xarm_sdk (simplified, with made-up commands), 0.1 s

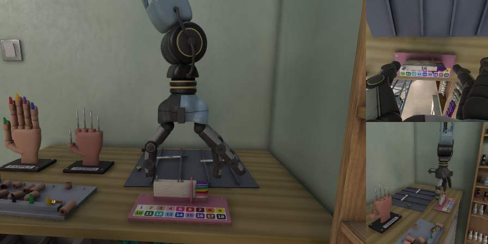R 347 -488 83, 0 -1 -100, -25 -97 1, 133, tips 0 -79 176, 30 123 158, 0 77 179, -30 125 157. Base. Camera -134 -397 284, 97 -18 -18, -18 -98 0
arm.set_servo_cartesian([346.6, -488.3, 83.0, 179.3, 0.1, -14.4])
arm.set_gripper_position(744)
arm.move_thumb(0.0, -79.2, 176.3)
arm.move_index(30.3, 123.4, 157.7)
arm.move_middle(0.0, 77.5, 178.6)
arm.move_ring(-30.3, 124.6, 156.9)
base.move(0.0, 0.0, 0.0)

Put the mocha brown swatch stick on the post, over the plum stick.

arm.set_servo_cartesian([381.8, -516.1, 90.0, 179.3, 0.1, -13.0])
arm.set_gripper_position(734)
arm.move_thumb(0.0, -78.1, 176.8)
arm.move_index(30.3, 122.6, 158.2)
arm.move_middle(0.0, 74.2, 179.0)
arm.move_ring(-30.3, 122.8, 158.7)
base.move(-0.1, 0.0, 0.0)
